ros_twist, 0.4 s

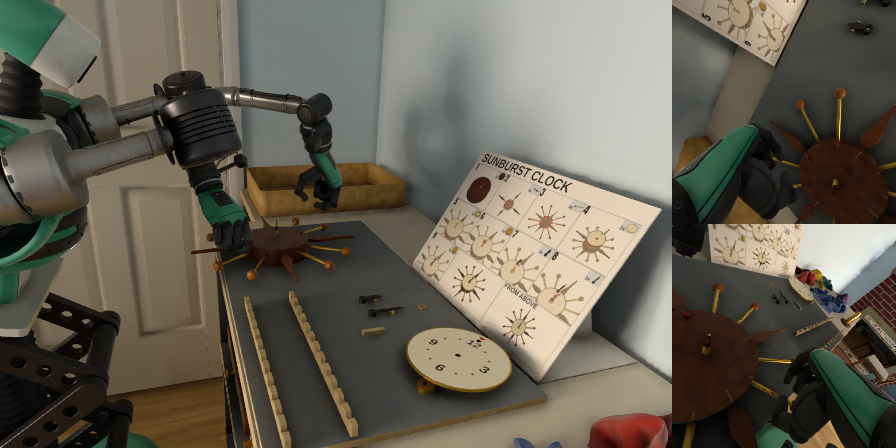R 417 38 53, 1 1 -100, 46 -89 0, 7, tips 17 31 106, 18 64 108, 6 44 74, -10 41 65, -22 40 58. L 595 106 126, -44 35 -83, -85 14 51, 7, tips 17 -31 107, 18 -63 108, 7 -44 74, -10 -40 66, -21 -39 60. Base. Camera 331 -892 457, 30 89 -34, 95 -31 3

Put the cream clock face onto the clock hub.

right_twist: {linear: {x: -0.002, y: 0.001, z: 0.008}, angular: {x: 0.00, y: 0.00, z: 0.00}}
right_gripper: {position: 0.008}
right_thumb: {thumb_x: 0.000, thumb_y: 0.000, thumb_z: 0.000}
right_index: {index_x: 0.000, index_y: 0.000, index_z: 0.000}
right_middle: {middle_x: 0.000, middle_y: 0.000, middle_z: 0.000}
right_ring: {ring_x: 0.000, ring_y: -0.003, ring_z: 0.002}
right_little: {little_x: 0.001, little_y: -0.002, little_z: 0.004}
left_twist: {linear: {x: 0.000, y: 0.000, z: 0.000}, angular: {x: 0.00, y: 0.00, z: 0.00}}
left_gripper: {position: 0.008}
left_thumb: {thumb_x: 0.000, thumb_y: 0.000, thumb_z: 0.000}
left_index: {index_x: 0.000, index_y: 0.000, index_z: 0.000}
left_middle: {middle_x: 0.000, middle_y: 0.000, middle_z: 0.000}
left_ring: {ring_x: 0.000, ring_y: 0.000, ring_z: 0.000}
left_little: {little_x: 0.000, little_y: 0.000, little_z: 0.000}
cmd_vel: {linear: {x: 0.000, y: 0.000}, angular: {z: 0.000}}
